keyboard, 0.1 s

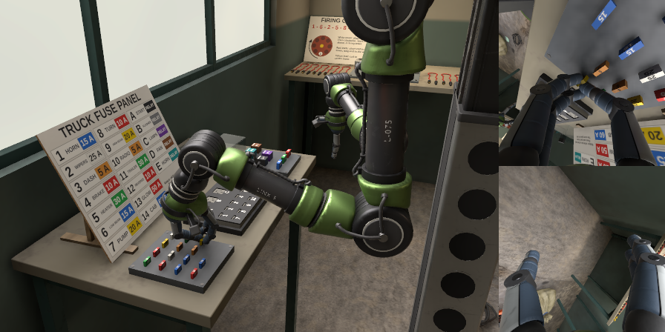R 281 570 1519, -12 78 61, -31 -61 73, 126, tips 0 -75 146, 12 74 147, -12 74 147. L -107 536 819, 20 90 38, -94 29 -20, 0, tips 0 5 143, 12 -7 146, -12 0 143. Base. Camera 572, 0 41 91, 100 0 0

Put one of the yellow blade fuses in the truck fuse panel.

L> r4
